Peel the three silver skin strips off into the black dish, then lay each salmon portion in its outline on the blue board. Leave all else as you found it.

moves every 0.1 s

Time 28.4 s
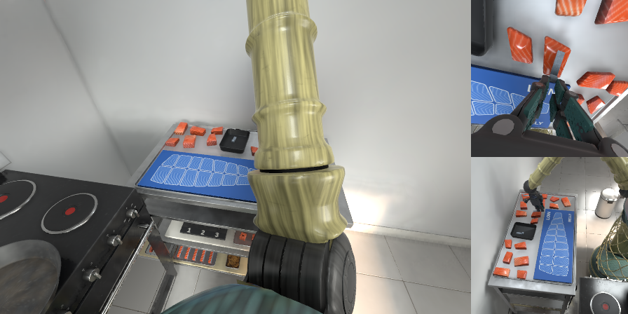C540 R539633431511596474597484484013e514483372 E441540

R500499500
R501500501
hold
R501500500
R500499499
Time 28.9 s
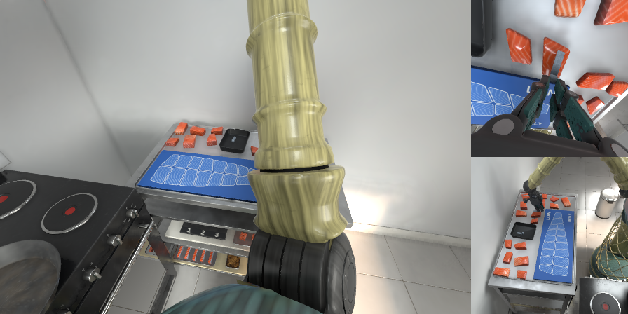C540 R539633431511596474597484484013e515483372 E441540

hold
R497498501502500500500
R490497506507500503500
R480496512512500505500
R467496519514500506500
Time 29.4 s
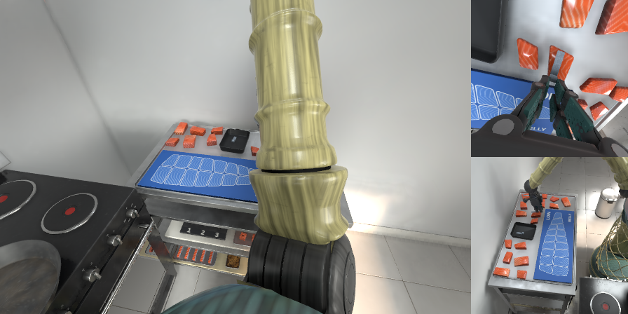C540 R535632434508598483598490483013e516480370 E441540

R456497526514500506500
R451498530511500505500
R450500531507500503500
R452502530
R458504525
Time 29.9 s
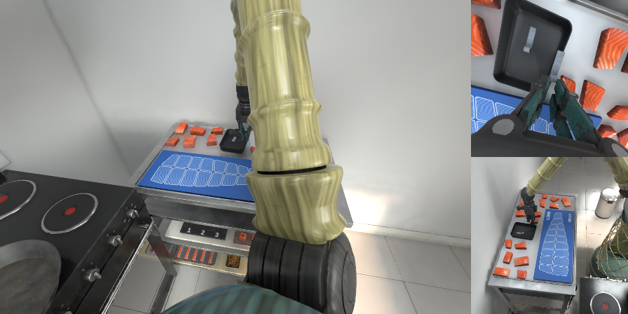C540 R509632450501600499598499482013e508483371 E441540

R471507517
R485508509
hold
R499501500
R499499499
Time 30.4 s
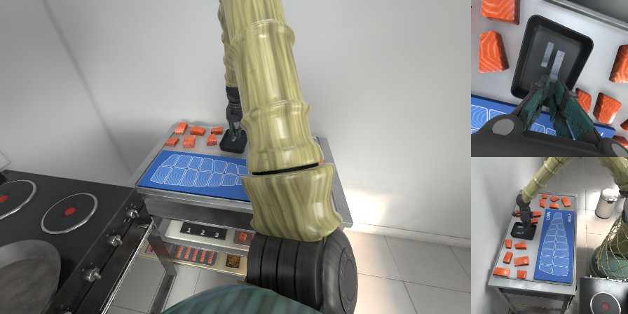C540 R501635455501600500598499482013e503487374 E441540

hold
hold
R501513501
R502527502501500501500
R501528502
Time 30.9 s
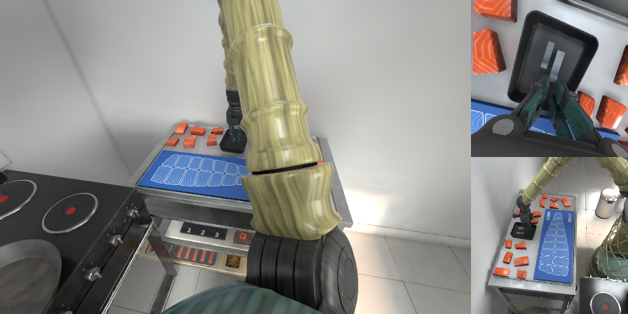C540 R501640456500600500598500482013e504490378 E441540

R500520501
R500508499
R499501497500500500513
R499499497
hold
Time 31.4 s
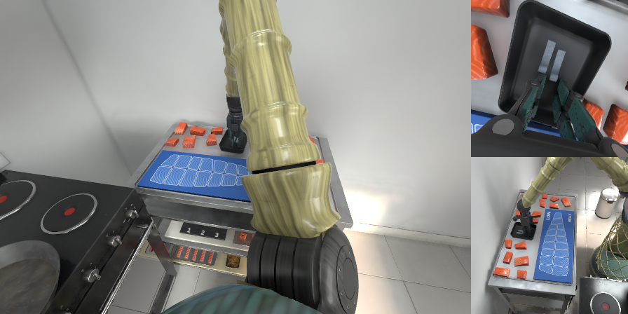C540 R501646455500600500598500482026e503493380 E441540

hold
R501498501
R501488500
R502475499500499500500
R514471499501498500500
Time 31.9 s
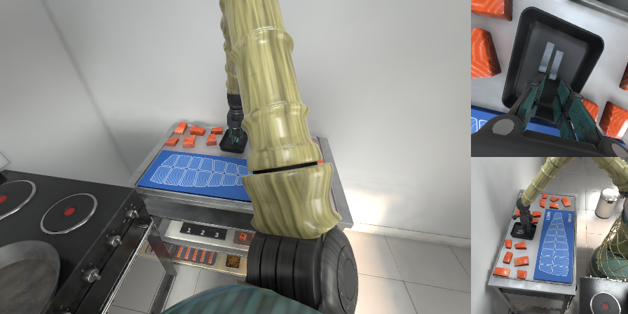C540 R502641455500600500598500482026e504490377 E441540

R529474499500496500500
R545484501500494500500
R556495504500492500524
R561501505499492500500
R561500504500492499500
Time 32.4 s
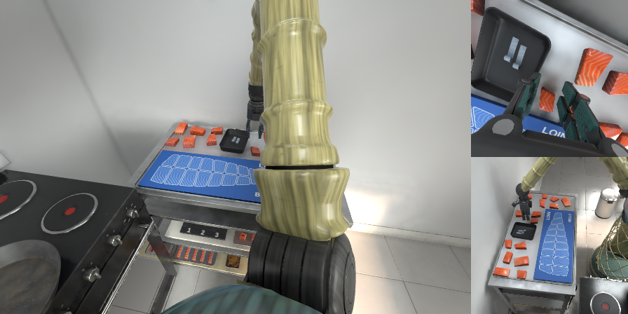C540 R527634457499600500600501494050e524486376 E441540

R560498502500492499500
R560497500500492499500e523505504
R559497500501492499500e505508508
R557497501501491499500e504512511
R558498501500491499500e506517514
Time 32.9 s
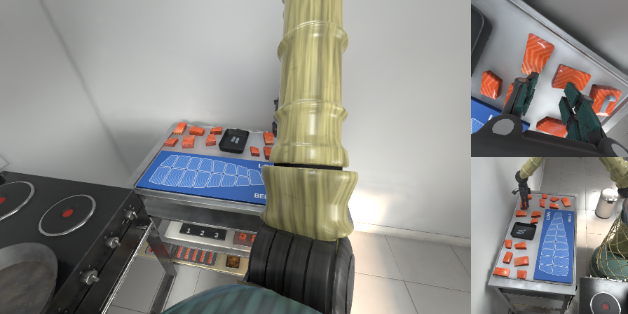C540 R560635457499600500599501510050e534488374 E441540

R560498501500492499500e509521517
R558499501501492499500e507524520
R553500502501493499500e513525519
R541502502500495499500e514524517
R527503501500496500500e508522516
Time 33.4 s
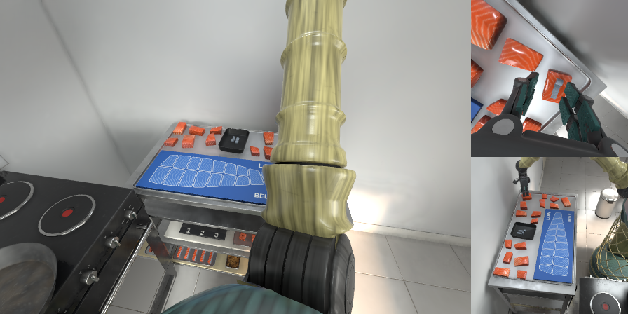C540 R589634458499600500597501524050e538495380 E441540

R513502499
hold
hold
hold
hold
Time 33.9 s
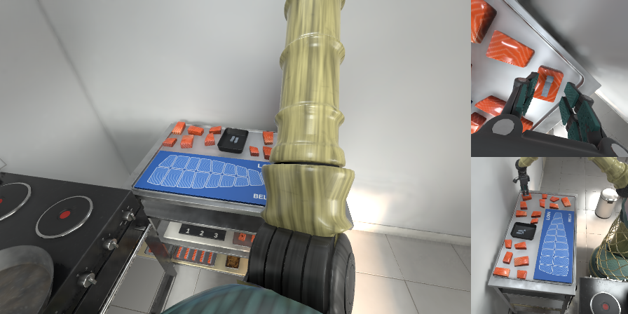C540 R591635456499600500597501526050e536495377 E441540

R497497497
R497497497
R496496496
R496496496
R497498498
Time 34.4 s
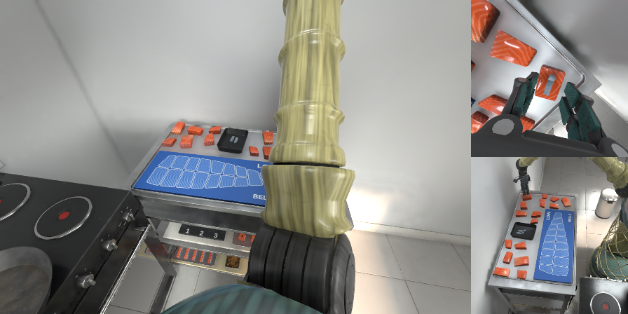C541 R590634454499600500597501526050e534493374 E441540

hold
hold
hold
R498502505
R497503510
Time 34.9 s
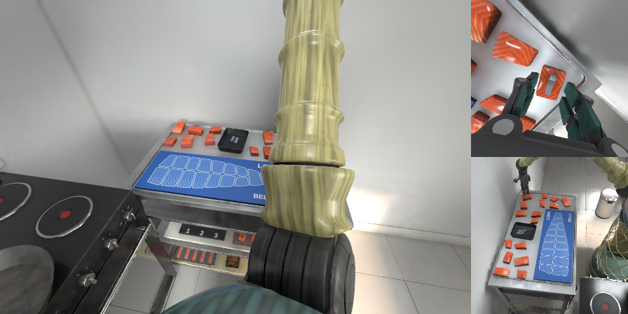C540 R590634456499600500597501526050e535494377 E441540

R496506514
R496509515
R497513510
R499514504
R500511501
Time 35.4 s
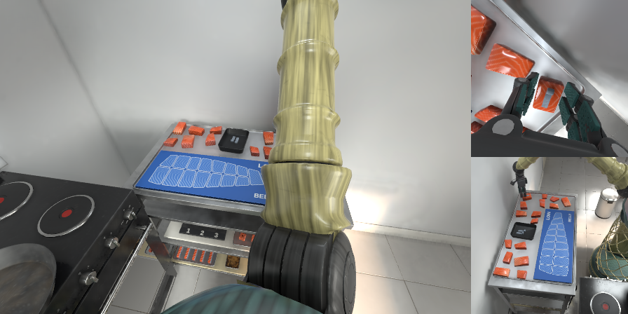C540 R589638463499600500597501525050e537500383 E441540

R500508500
R499504499
hold
R498498497
hold
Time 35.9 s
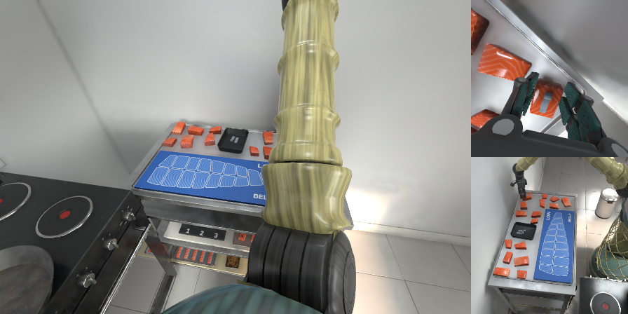C540 R588641462499600500597501525050e536501381 E441540

hold
R498498497500500499460
hold
hold
hold
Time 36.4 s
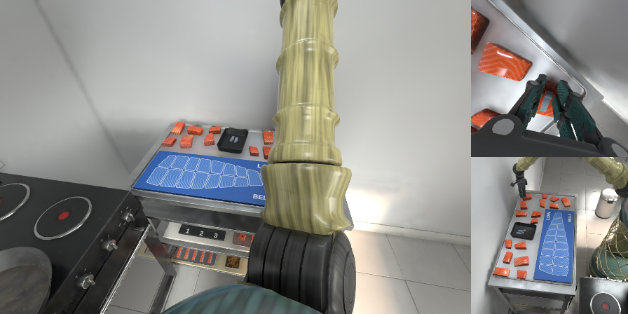C541 R588641460500600500597500525013e534499379 E441540

hold
R498499499500500500496
R498499499502500500496
R498497498508500498505
R498494495514500495500
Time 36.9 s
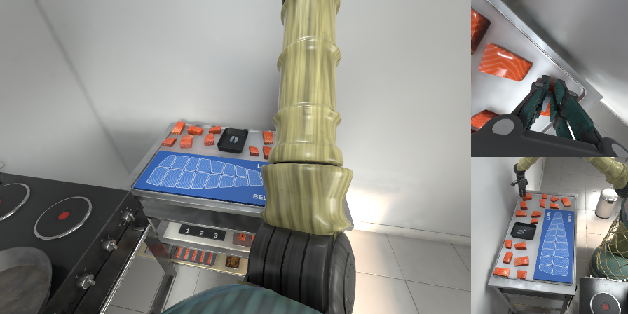C541 R587641460501600505597498525013e534497377 E441540

R497492493517500494500
R496490492517500494500
R497485494511500496500
R499482498
R499489500
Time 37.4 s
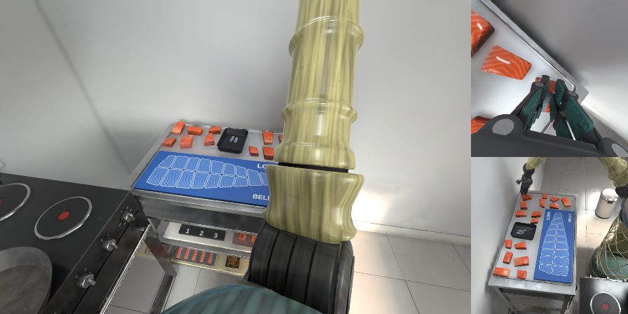C541 R587633458509596528596484523013e537485367 E441540

hold
hold
hold
hold
hold
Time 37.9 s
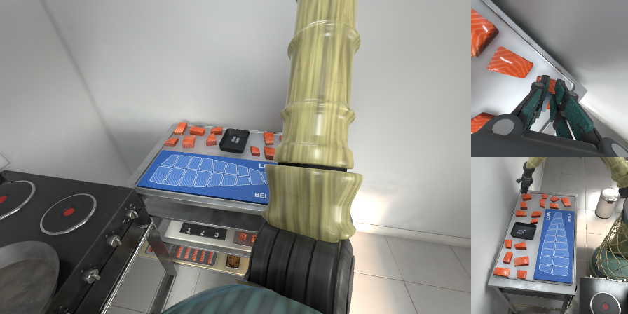C540 R589631463509596527596484523013e541488375 E441540

R503506505
R504506505
R504506504
R502503502
R500500500
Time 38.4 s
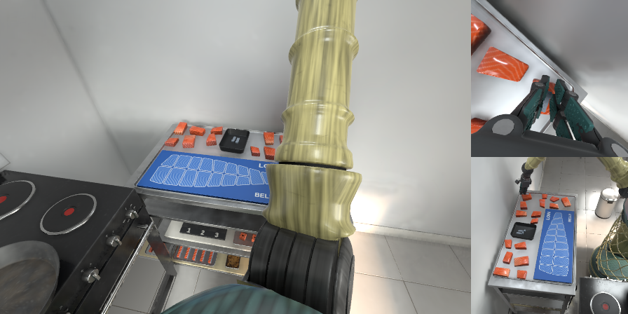C540 R591635465509596527596485523013e543491377 E441540

R499498499
R499497498
hold
hold
R487494495495500502500
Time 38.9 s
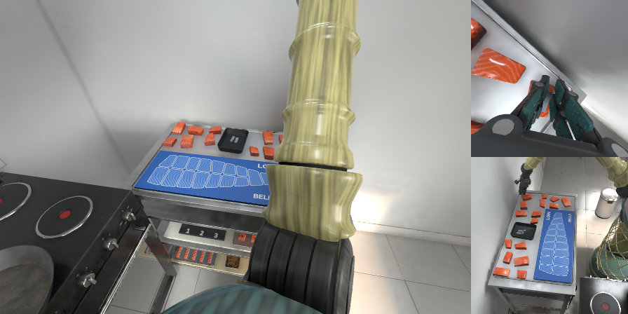C540 R589636462509596527596485523013e539489370 E441540

R476493496489500504500
R460494498486499504500e467527528
R446496499485499505500
R439498500488500504500
R438500501492500503500
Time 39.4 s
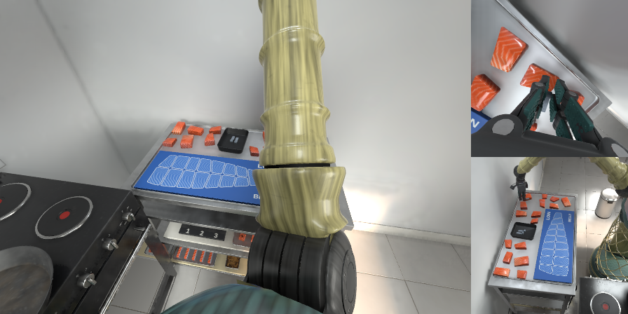C541 R566634461502600504597497526013e519492375 E441540

R437500501496500502500
R437501502
R437501503e472518511
R438501503e471518510
R439502503e472517508
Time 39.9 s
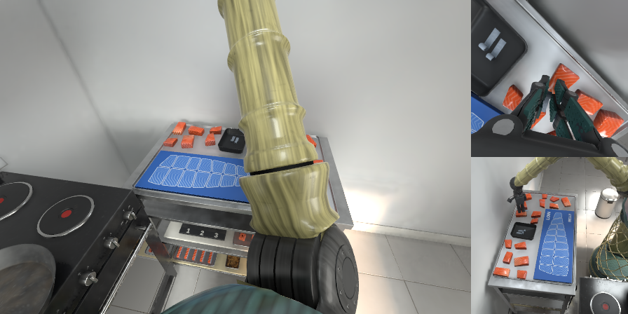C540 R533633464501600501597499526013e499493376 E441540

R440503504e473516506
R443505505e473516505
R448508506e475515504
R463513506e482513504
R480515505
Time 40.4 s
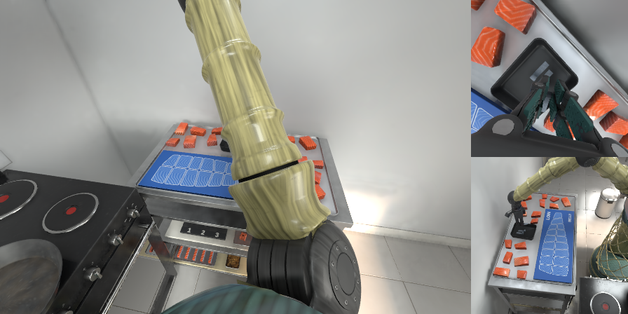C540 R506636469501600500597499525013e485499380 E441540

R491508501
hold
hold
R499497497500500500500
hold
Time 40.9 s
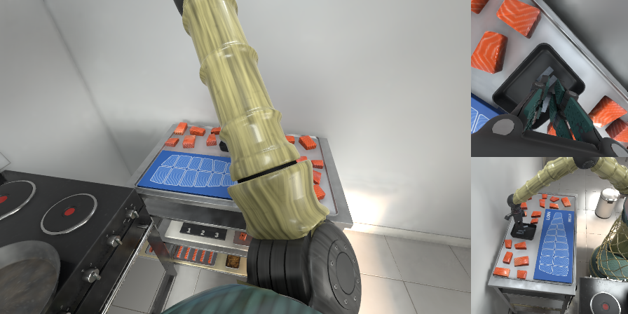C540 R503638469500600500597500525013e484500379 E441540

R501501499
R501508499
R500513497
R499511496
R499507497
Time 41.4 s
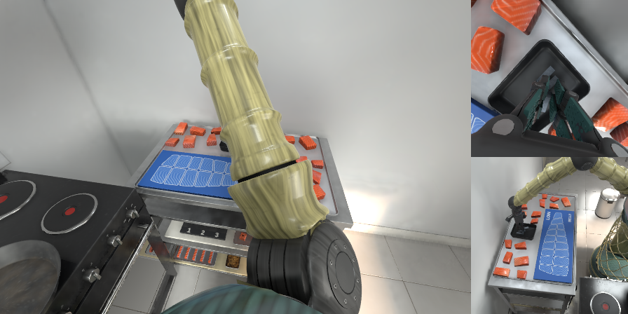C540 R503642468500600500597500525013e484502381 E441540

R499503498
R499501499500500500513
R500501500
hold
R500499499
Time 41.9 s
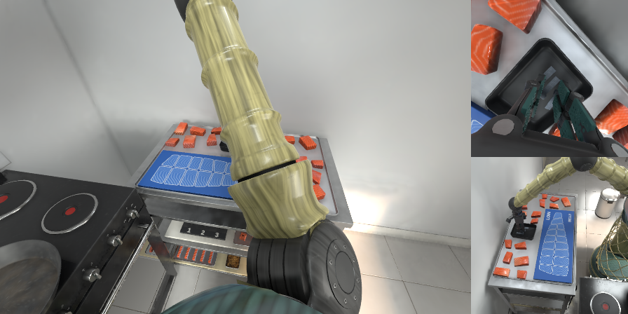C540 R503644468500600500597500525026e484503382 E441540

R500497499
R500492499
R497486499
R485480498500501500500
R471478497500503500500
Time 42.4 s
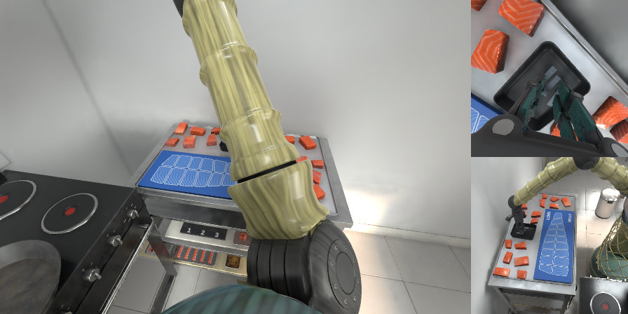C540 R500638468499600500597501525026e482500379 E441540

R454484496500505499500e465500483
R444493495500506499540e458507483
R439498496500507500540e460510484
R440499496500507501540e463511485
R440499495500506501527
